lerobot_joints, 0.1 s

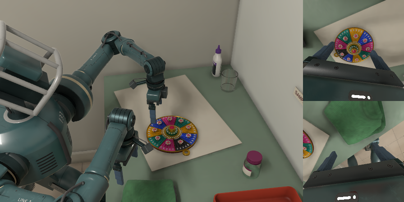R joints 103 8 -83 100 -75 97 -86, 349 45 153, 0 0 -100, 0 -100 0, 110. L joints -21 104 36 121 108 -94 -134, 343 356 142, 1 0 -100, -13 99 0, 110. Torso joints 150. Base. Camera 672 -567 963, -28 73 -62, 94 33 -3
{"right_j1.pos": 103.5, "right_j2.pos": 8.1, "right_j3.pos": -82.5, "right_j4.pos": 100.3, "right_j5.pos": -75.1, "right_j6.pos": 96.6, "right_j7.pos": -86.0, "right_grip.pos": 100, "left_j1.pos": -21.4, "left_j2.pos": 103.9, "left_j3.pos": 35.5, "left_j4.pos": 121.3, "left_j5.pos": 107.7, "left_j6.pos": -94.2, "left_j7.pos": -134.1, "left_grip.pos": 100, "t1.pos": 150.3, "forward.pos": 0.0, "left.pos": 0.0, "turn_left.pos": 0.0}

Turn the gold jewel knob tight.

{"right_j1.pos": 103.5, "right_j2.pos": 8.1, "right_j3.pos": -82.5, "right_j4.pos": 100.3, "right_j5.pos": -75.1, "right_j6.pos": 96.6, "right_j7.pos": -86.0, "right_grip.pos": 100, "left_j1.pos": -20.7, "left_j2.pos": 103.2, "left_j3.pos": 35.5, "left_j4.pos": 122.4, "left_j5.pos": 108.0, "left_j6.pos": -95.1, "left_j7.pos": -133.2, "left_grip.pos": 100, "t1.pos": 150.4, "forward.pos": -0.1, "left.pos": 0.0, "turn_left.pos": 0.0}
